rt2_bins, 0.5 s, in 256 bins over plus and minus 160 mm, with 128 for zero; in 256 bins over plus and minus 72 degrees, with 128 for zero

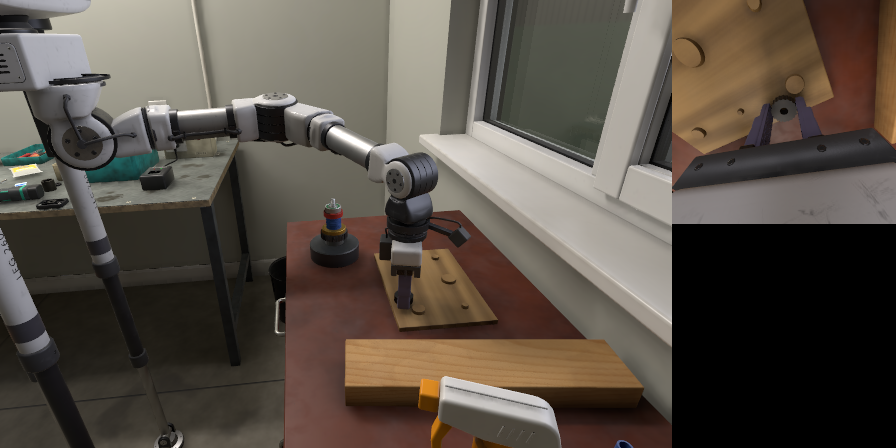R 798 -225 27, 0 -1 -100, -30 -95 1, 33. Base. Camera 616 -787 450, 10 90 -43, 99 -13 -3

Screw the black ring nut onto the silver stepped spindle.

0 117 150 196 129 128 149 254 128 128 128
